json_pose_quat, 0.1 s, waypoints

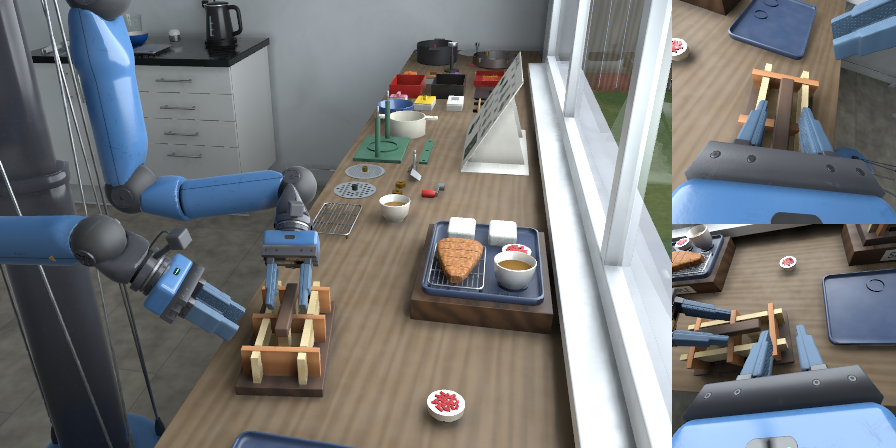R 461 318 140, 33 73 -60, 91 -41 0, 35. L 378 426 99, 73 -32 -60, -40 -91 0, 45. Base. Camera 1259 224 682, -85 28 -44, 33 94 -3
{"right": {"position": [0.461, 0.318, 0.140], "rotation": [0.243, -0.750, -0.488, -0.375], "gripper": 0.035}, "left": {"position": [0.378, 0.426, 0.099], "rotation": [0.092, 0.875, -0.185, 0.437], "gripper": 0.045}, "base": [0.000, 0.000, 0.000]}

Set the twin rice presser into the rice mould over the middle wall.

{"right": {"position": [0.454, 0.303, 0.149], "rotation": [0.247, -0.752, -0.486, -0.371]}, "left": {"position": [0.376, 0.427, 0.119], "rotation": [0.089, 0.877, -0.186, 0.433]}, "base": [0.000, 0.001, 0.001]}
